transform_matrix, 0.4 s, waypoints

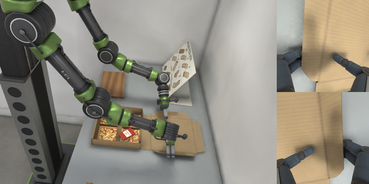R 653 -152 826, 20 -3 -98, 0 -100 3, 43, tips 0 -29 126, 12 32 133, -12 31 131. L 627 74 830, 19 -20 -96, 7 -97 21, 47, tips 0 32 129, 12 -33 132, -12 -30 130. Base. Camera 442 -905 1828, 1 77 -64, 99 7 9
right matrix: 0.979 -0.001 0.203 0.653 0.004 -1.000 -0.026 -0.152 0.203 0.026 -0.979 0.826; gripper: 0.043; thumb: 0.000 -0.029 0.126; index: 0.012 0.032 0.133; middle: -0.012 0.031 0.131
left matrix: 0.980 0.072 0.187 0.627 0.109 -0.974 -0.197 0.074 0.168 0.214 -0.962 0.830; gripper: 0.047; thumb: 0.000 0.032 0.129; index: 0.012 -0.033 0.132; middle: -0.012 -0.030 0.130
base: 0.000 0.000 0.000

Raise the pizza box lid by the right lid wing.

right matrix: 0.978 0.005 0.206 0.653 0.021 -0.997 -0.075 -0.153 0.205 0.078 -0.976 0.823; gripper: 0.038; thumb: 0.000 -0.028 0.128; index: 0.012 0.026 0.130; middle: -0.012 0.027 0.130
left matrix: 0.978 0.034 0.206 0.630 0.017 -0.996 0.083 0.075 0.208 -0.078 -0.975 0.823; gripper: 0.044; thumb: 0.000 0.032 0.130; index: 0.012 -0.030 0.130; middle: -0.012 -0.028 0.130
